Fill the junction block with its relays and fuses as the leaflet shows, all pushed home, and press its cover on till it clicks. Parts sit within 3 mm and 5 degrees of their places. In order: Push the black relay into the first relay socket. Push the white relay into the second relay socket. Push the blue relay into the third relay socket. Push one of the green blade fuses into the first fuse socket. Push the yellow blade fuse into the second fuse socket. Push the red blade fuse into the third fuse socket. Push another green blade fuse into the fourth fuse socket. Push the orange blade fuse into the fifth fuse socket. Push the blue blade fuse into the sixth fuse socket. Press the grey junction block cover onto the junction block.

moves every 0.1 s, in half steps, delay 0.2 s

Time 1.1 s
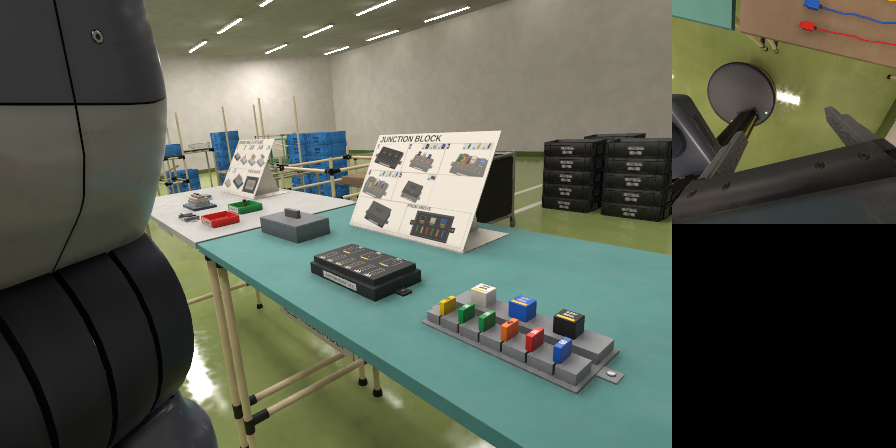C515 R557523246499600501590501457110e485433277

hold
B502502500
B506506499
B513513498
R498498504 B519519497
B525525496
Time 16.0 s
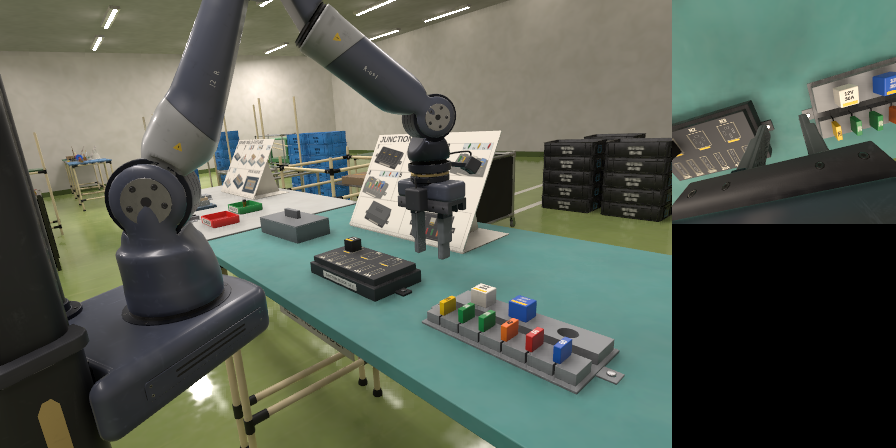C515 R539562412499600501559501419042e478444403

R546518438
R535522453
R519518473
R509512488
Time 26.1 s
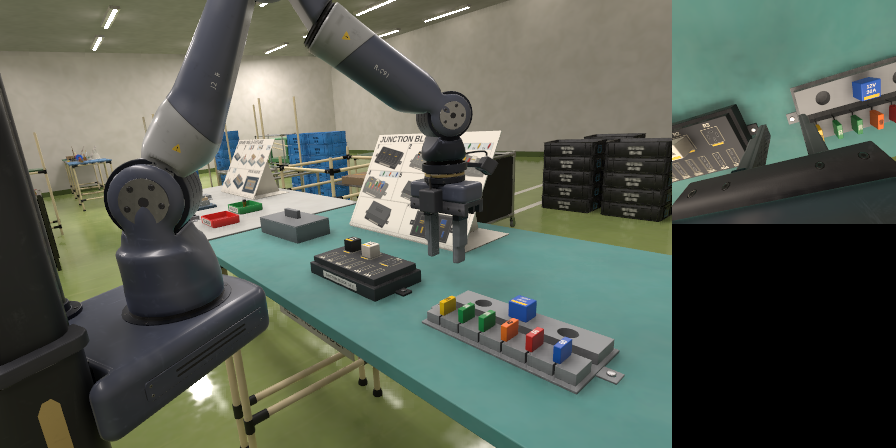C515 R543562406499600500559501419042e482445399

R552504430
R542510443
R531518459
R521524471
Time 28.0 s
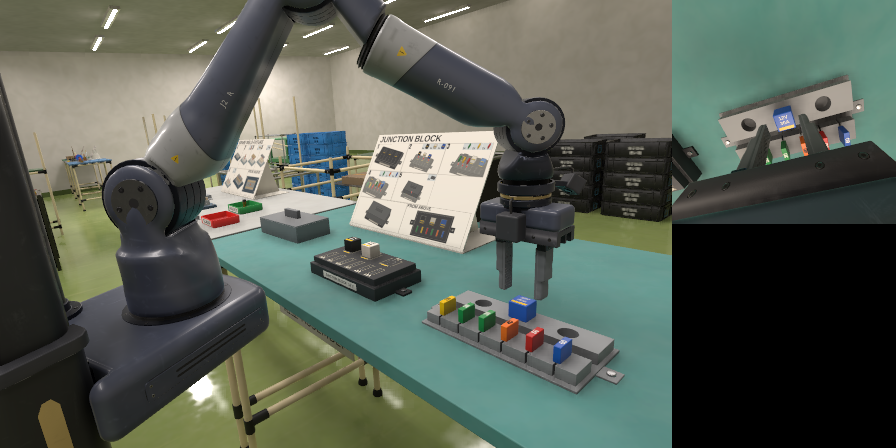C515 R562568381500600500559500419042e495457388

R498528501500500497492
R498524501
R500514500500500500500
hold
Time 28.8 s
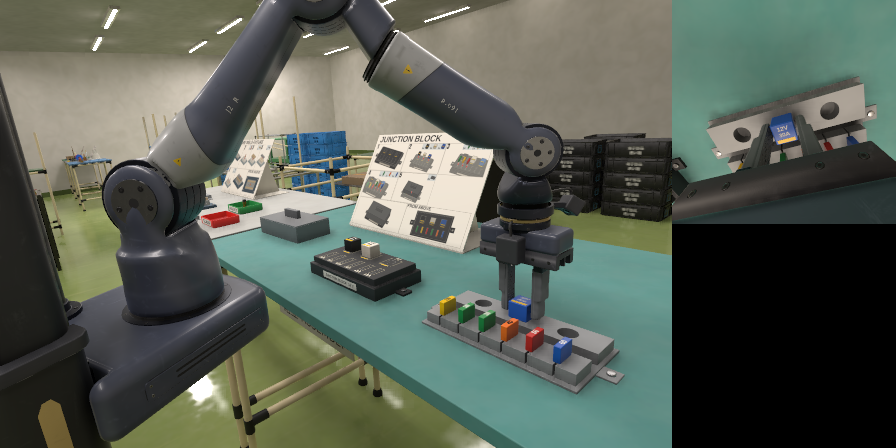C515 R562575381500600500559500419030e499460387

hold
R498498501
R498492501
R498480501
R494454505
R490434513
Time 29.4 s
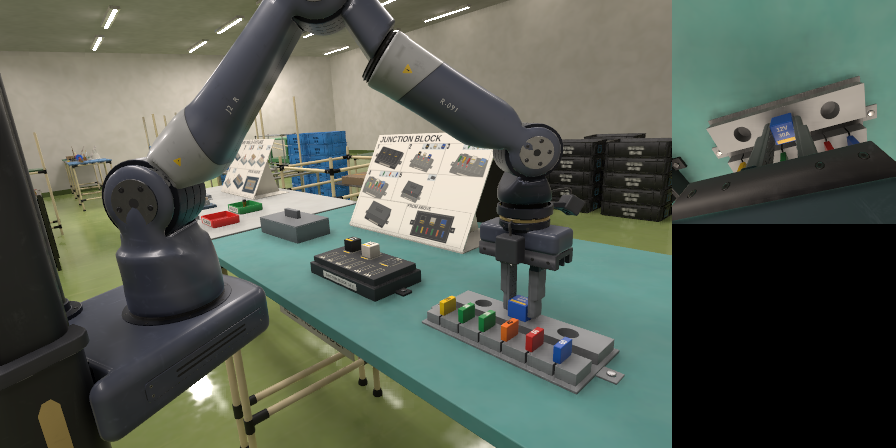C515 R562575381500600500559500419026e498460387

R477430530
R464440545
R450462563
R441484578
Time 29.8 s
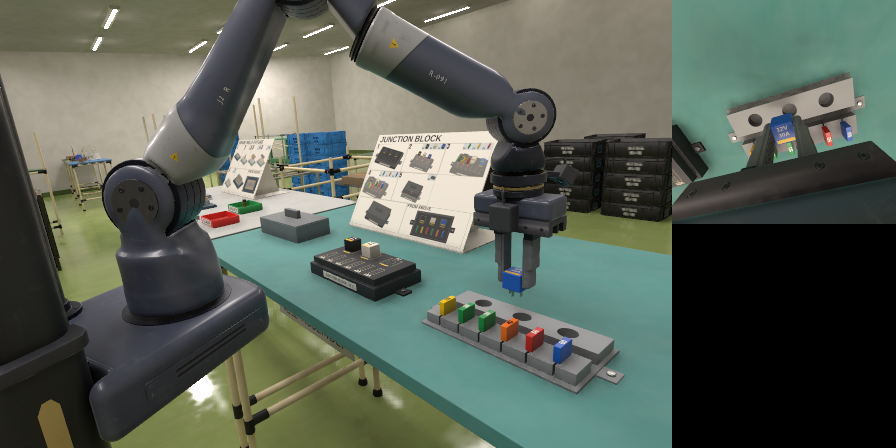C515 R560563384500600500559500419026e491453389

R436496584
R434498588
R434500588
R434500588
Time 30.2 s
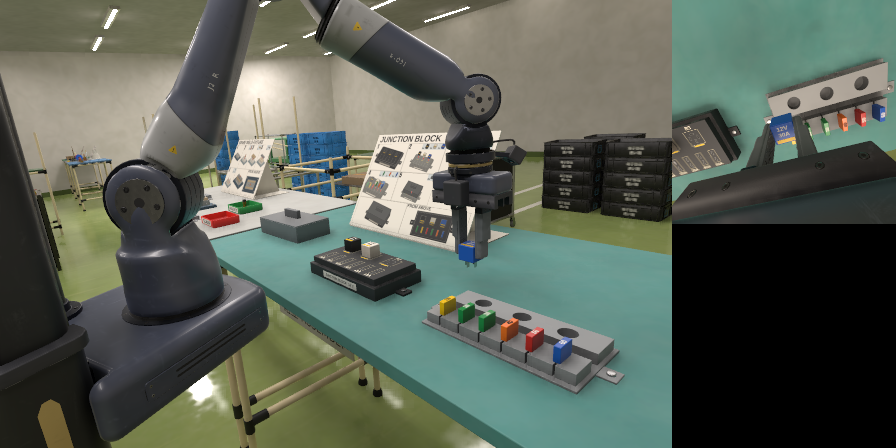C515 R547558400500600500559500419026e481445397

R433500586
R437500583
R443510574501500502500
R453522561
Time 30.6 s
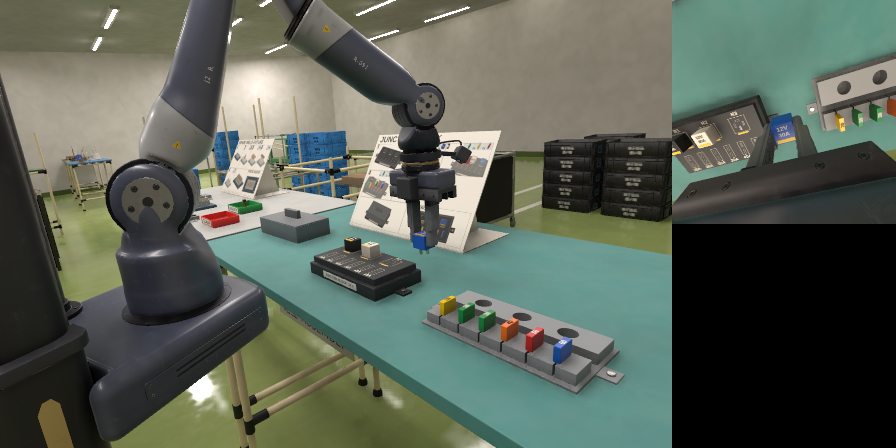C515 R531558422500600499559499419026e471440406

R469530541
R481534525
R491526512
R495514504
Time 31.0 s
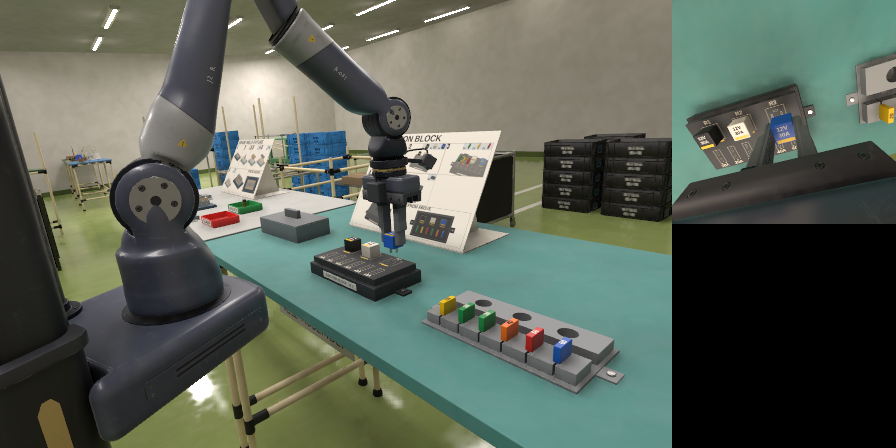C515 R522562433500600499559500419026e470440410

hold
R500500500
hold
hold
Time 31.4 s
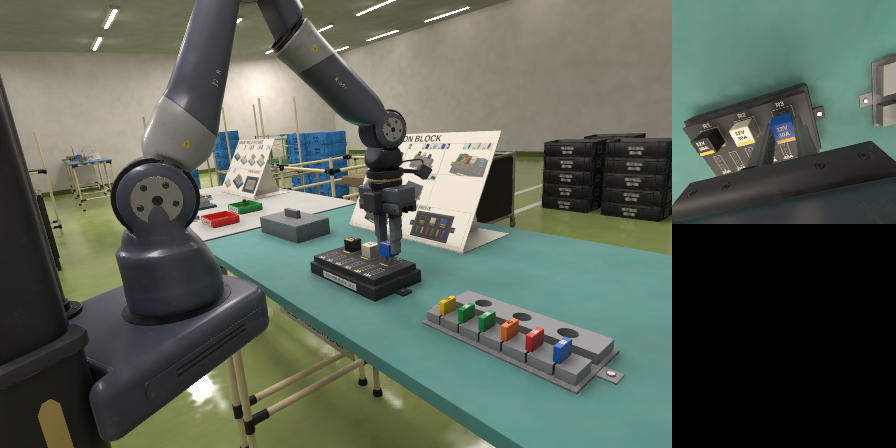C515 R521566435499600500559500419026e472442412

hold
hold
R500500497
hold
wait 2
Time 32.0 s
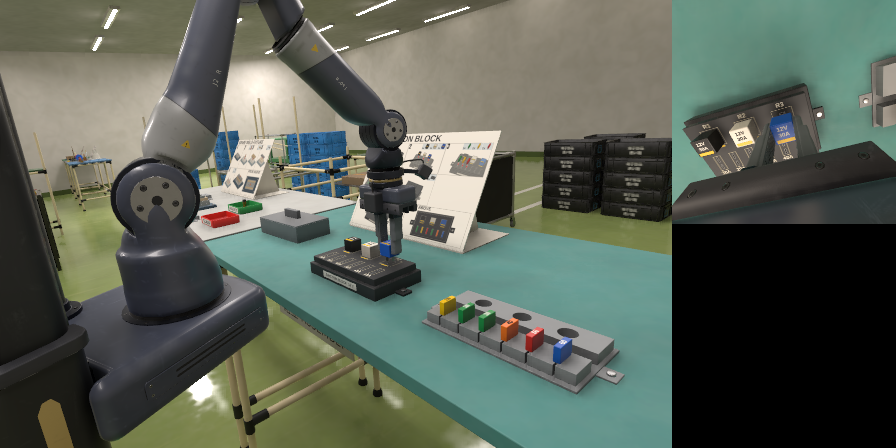C515 R521566434499600500559500419026e472442412

R502502499
R502504499
R500508500
R498512501
R500516500
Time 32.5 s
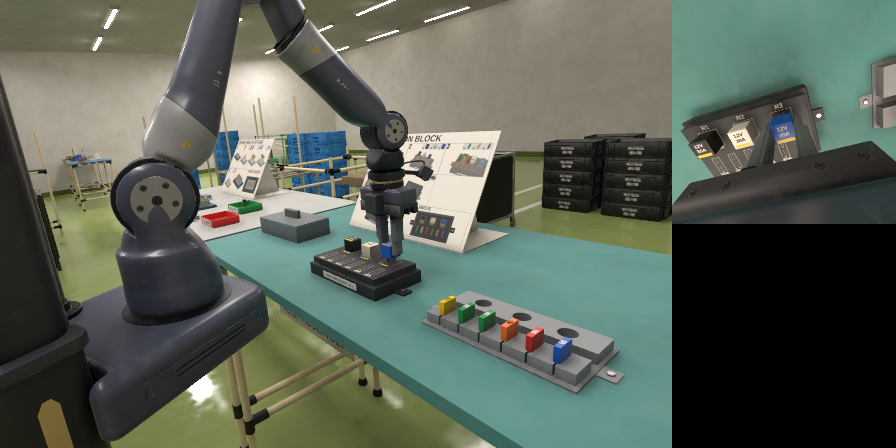C515 R521567434499600500559500419026e473442412

R499520498
R499528498
R499534498
R499532498
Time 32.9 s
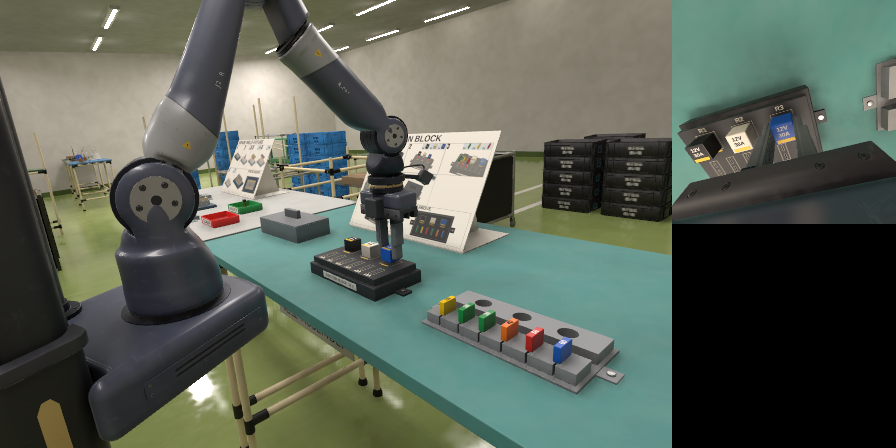C515 R521569435500600500559500419026e474443413

hold
R499510498
R499498498
R500496497
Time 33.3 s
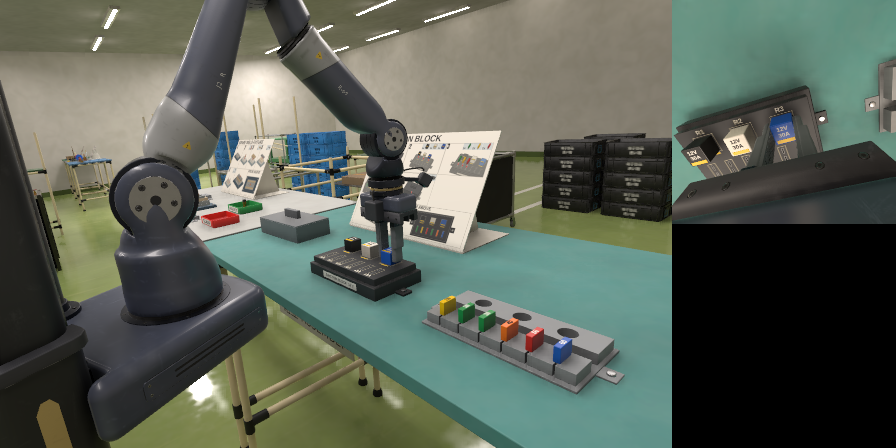C515 R521570435500600500559500419026e475444413

hold
hold
R499498498500498500510
R499498498500498500516
hold
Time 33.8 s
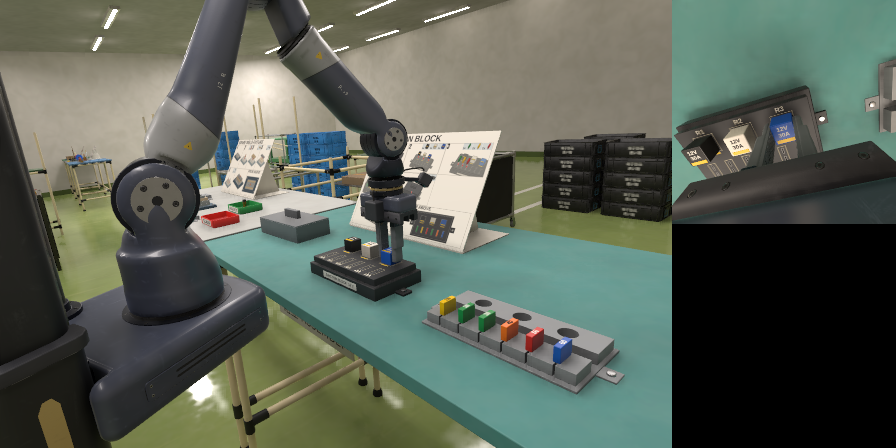C515 R521570435500600500559500419026e475444413

hold
R500500500
hold
R500494500
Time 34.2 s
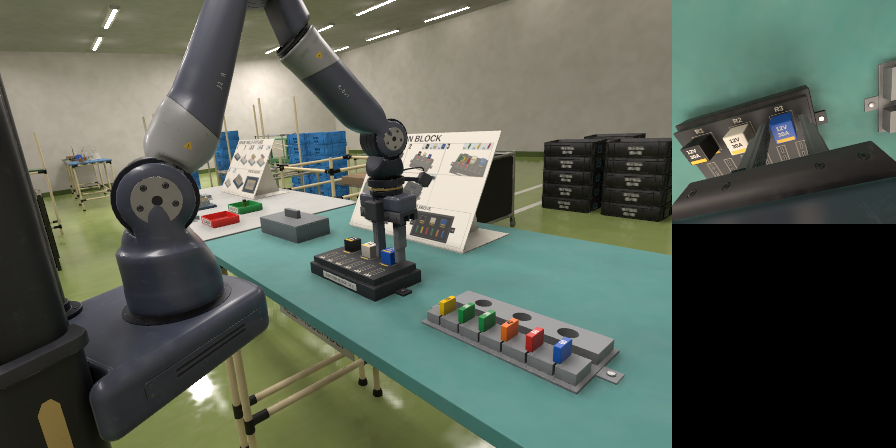C515 R521570434500600500559500420042e474443413

R500486500
R500472497
R500464493500500500479
R505468481
R512480466
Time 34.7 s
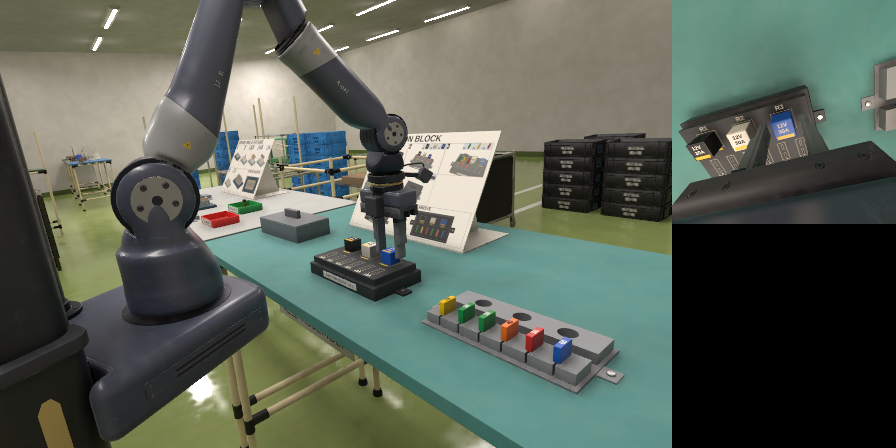C515 R521567434500600500559500420042e472442412

R520490444
R529498425
R535500408
R539500400
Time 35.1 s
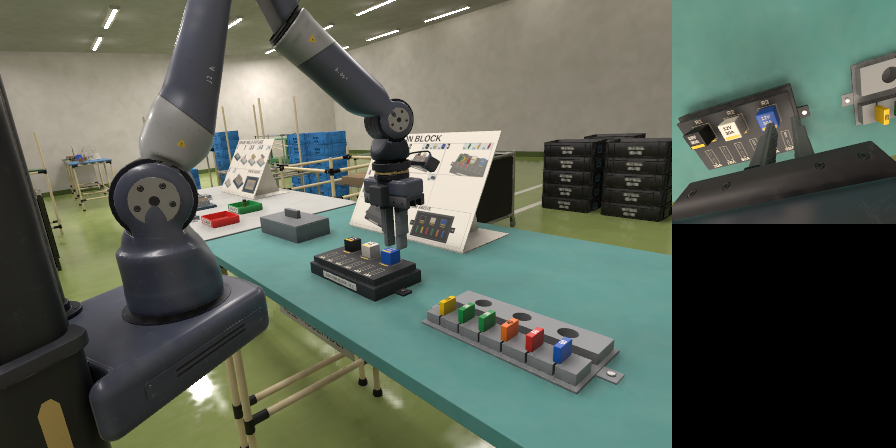C515 R524562427500600500559500420021e470440408

R540500397
R538502398
R536506402
R534514409
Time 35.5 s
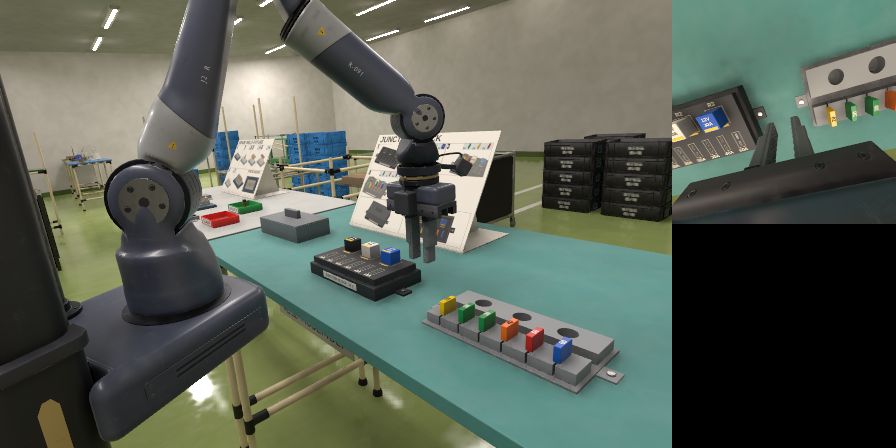C515 R533562406500600501559501420021e475441399

R527524429
R520528447
R513520468
R505512484
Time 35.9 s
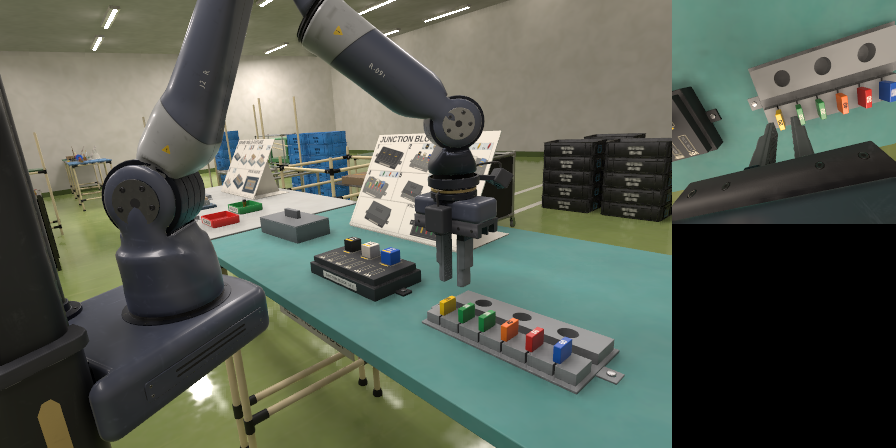C515 R540565387499600501559501420021e482445390

hold
hold
hold
hold
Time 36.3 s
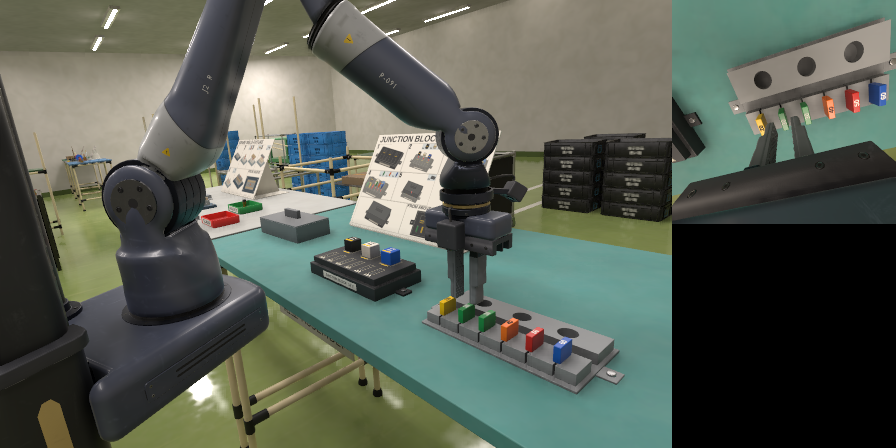C515 R542568382500600501559501420021e485448388

hold
R500500503
hold
R498500501
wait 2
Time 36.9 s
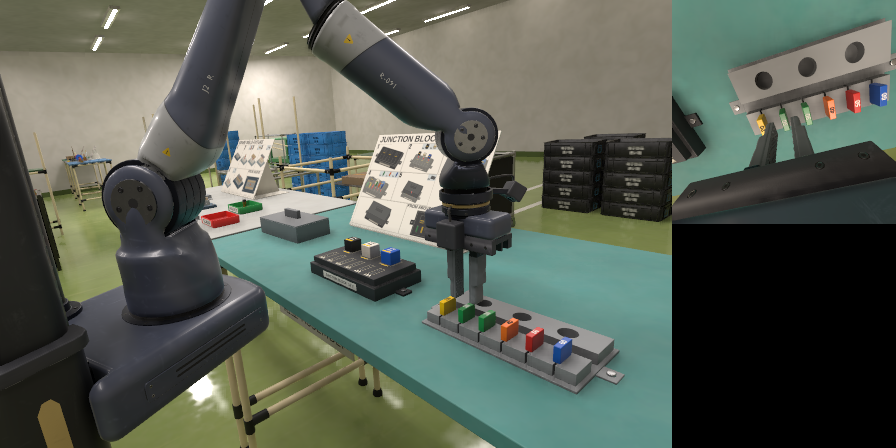C515 R542569382500600501559501420021e485447388

R497508500500502500500
R497518500
R499526498
R500526500499500498493
R500520500
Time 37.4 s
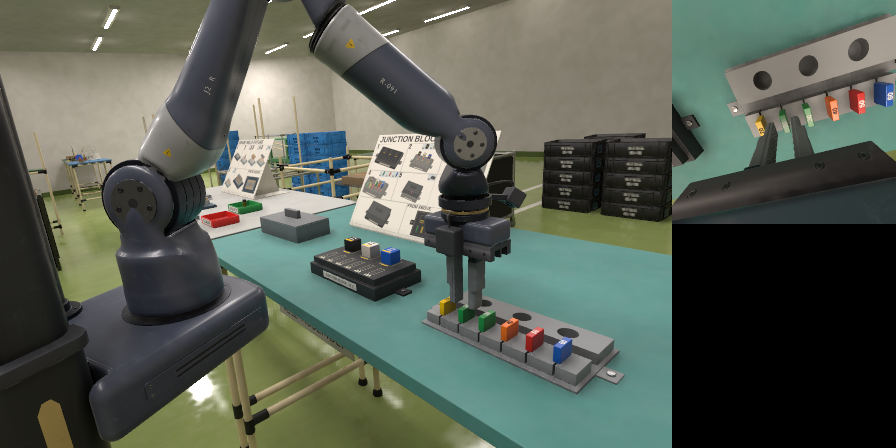C515 R542572382500600501559501419021e487449388

R498512501
hold
hold
R499500498500500500486
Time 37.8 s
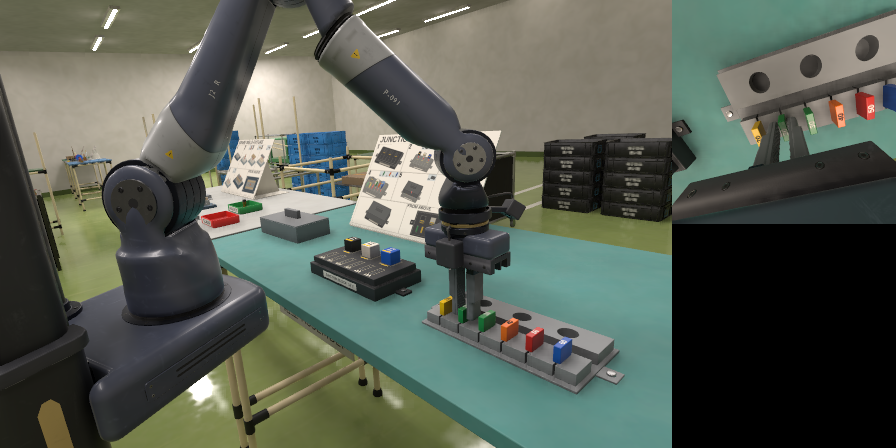C515 R542575382500600500559500419014e488450388

hold
R498500501
hold
R498498501
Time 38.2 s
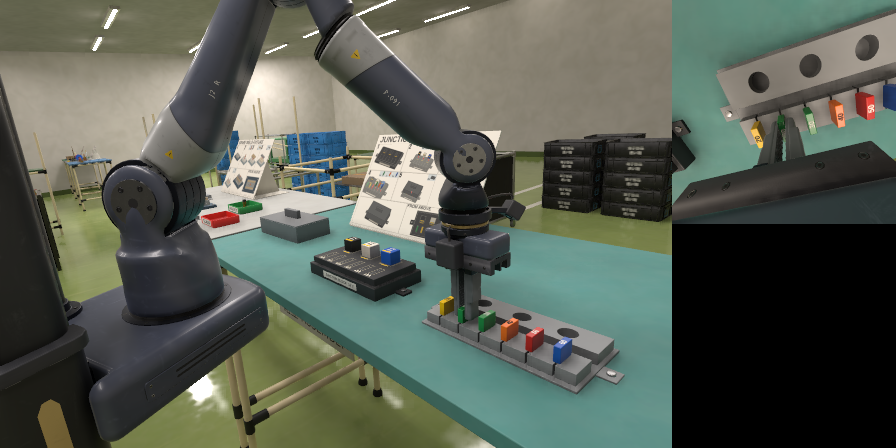C515 R542575382500600500559500419007e488450388

R500492500
R498480501
R495456504
R490436513
R481434527
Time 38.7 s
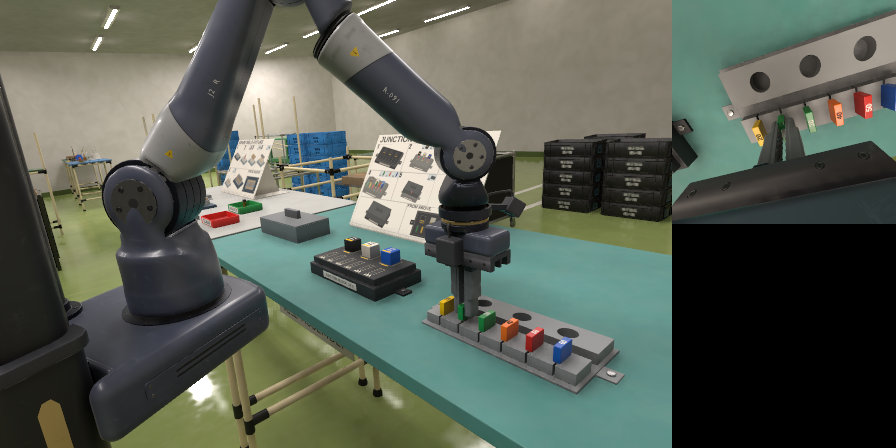C515 R542573382500600500559500419007e487450388

R469444541
R458464560
R447484576
R441496585
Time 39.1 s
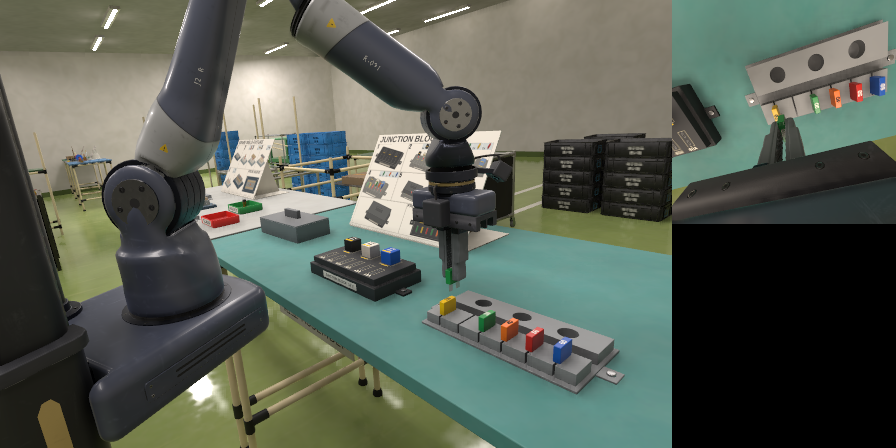C515 R538560388501600500559499419007e477442391

R438500587501500502500
R437500588
R436500591
R438500590
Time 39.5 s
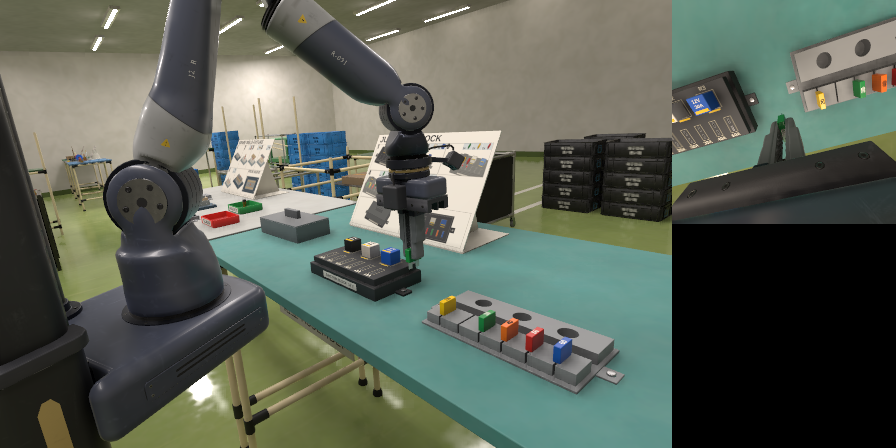C515 R525558405500600499559499419007e467438398

R436500591
R436500591
R438500590501500502500
R440500586
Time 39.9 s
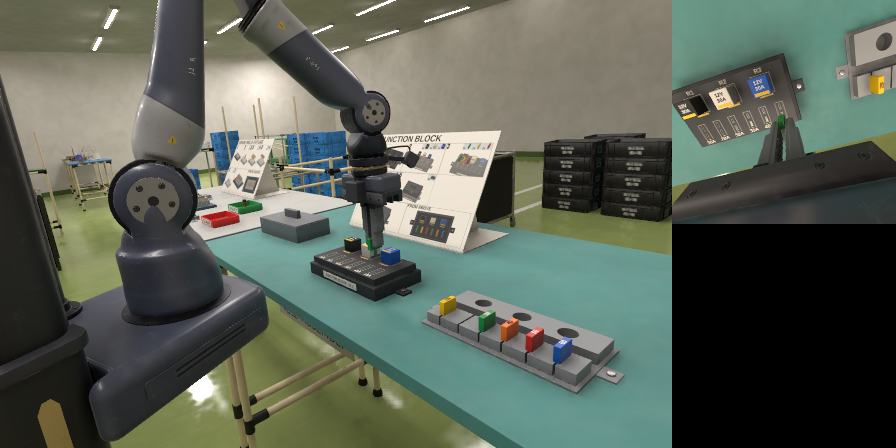C515 R511558425500600499559499419007e459435405

R443502584
R450510573
R460518560
R475526539
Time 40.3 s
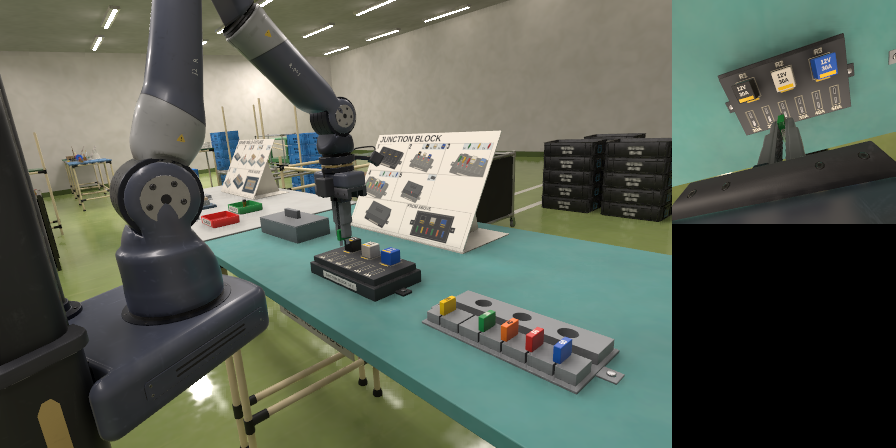C515 R497558444500600499559499419007e454435411

R485532524
R493524510
R498512504
R500504500
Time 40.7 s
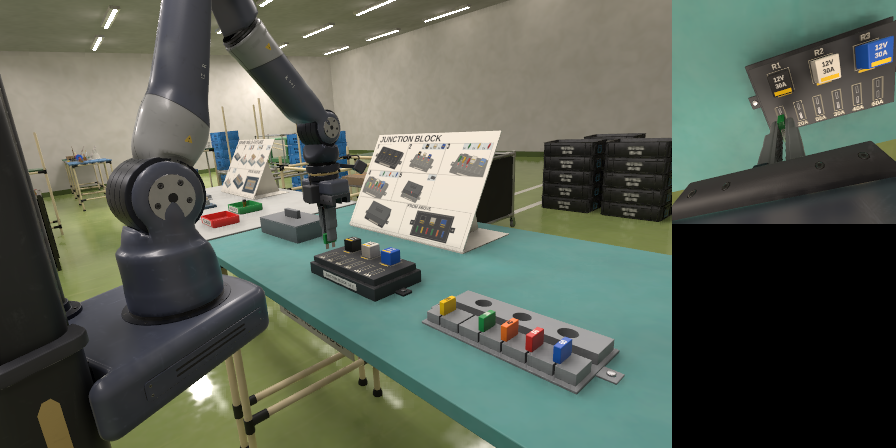C515 R491565454499600499559499419007e456437419

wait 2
R499500498
hold
R500504497
R502506499
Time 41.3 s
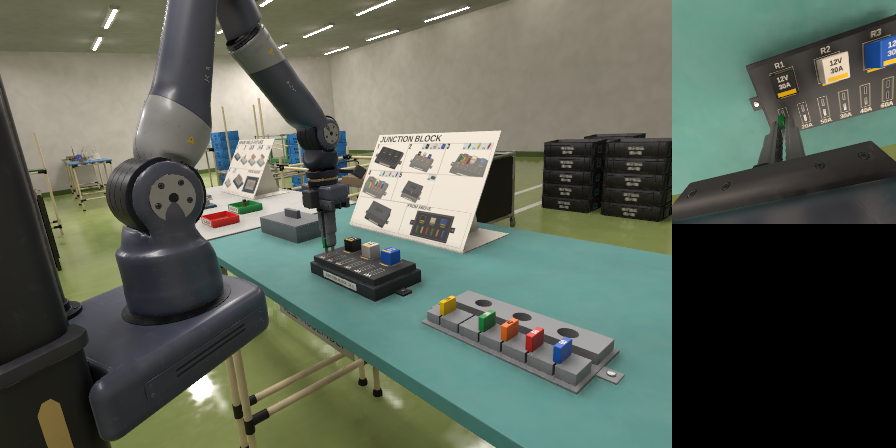C515 R490566454500600499559500419007e457438420

R502510499
R500512497
R499516498
R499524498
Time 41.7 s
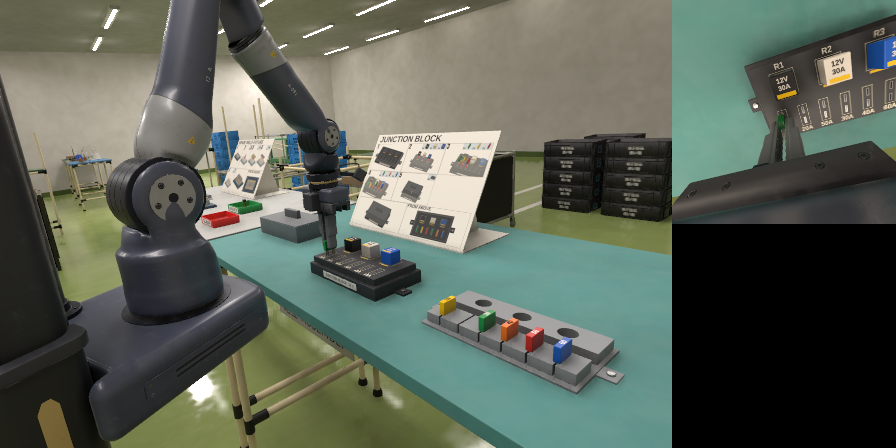C515 R491567454500600499559499419007e458438421

R500532500
R500536500
R500536500
R500528500
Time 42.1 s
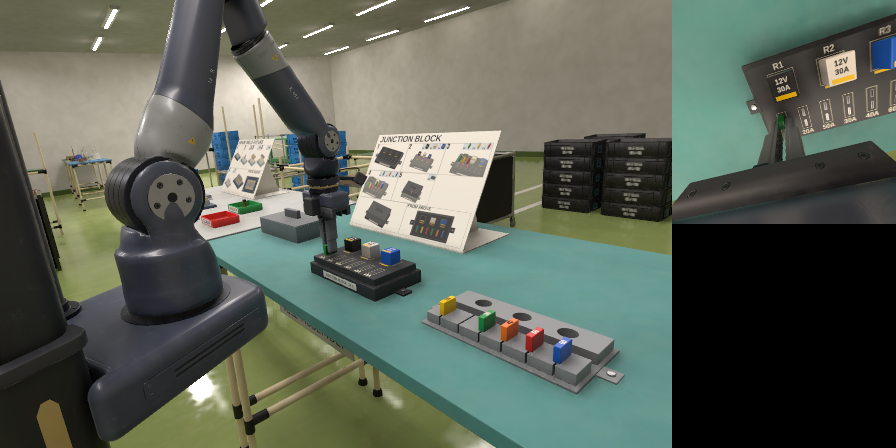C515 R491570454500600499559500419008e459439422

R500514500
R499500498
R499498498
R499496498
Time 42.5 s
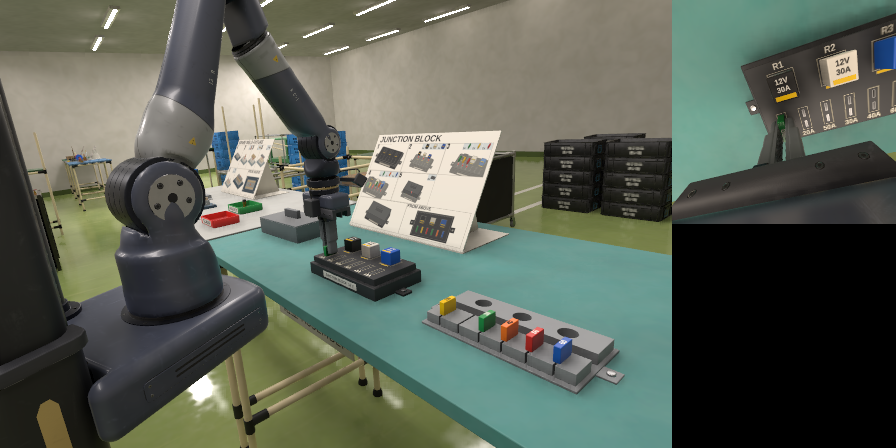C515 R491570454500600500559500419007e460439422

hold
hold
R500498500500500500510
R500500500500500500514
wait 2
